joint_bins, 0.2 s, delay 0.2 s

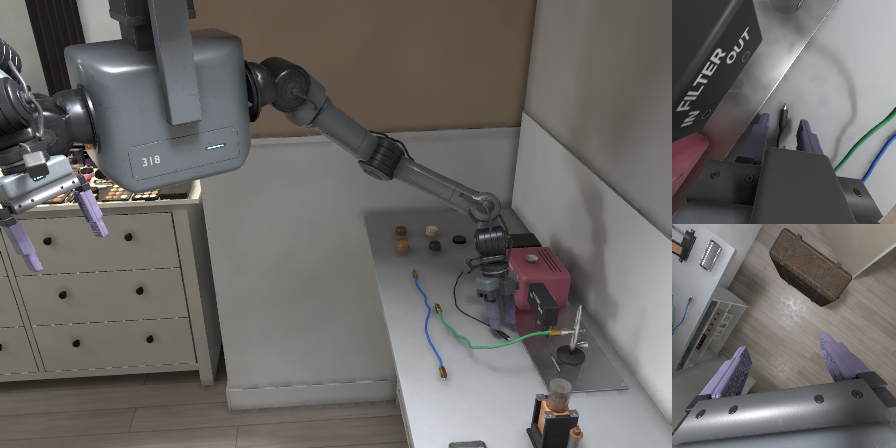R joints -4 119 33 139 -65 31 -36, 357 -277 538, 23 17 -96, 30 -95 -10, 94. L joints -2 48 9 57 -54 -22 36, 393 637 45, 34 -2 -94, -4 -100 0, 40. Torso joints 684. Base. Camera 1224 -344 962, -76 46 -46, 53 85 -3

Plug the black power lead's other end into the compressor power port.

128 128 128 128 128 128 128 255 134 125 123 117 134 130 122 75 128 128 128 128
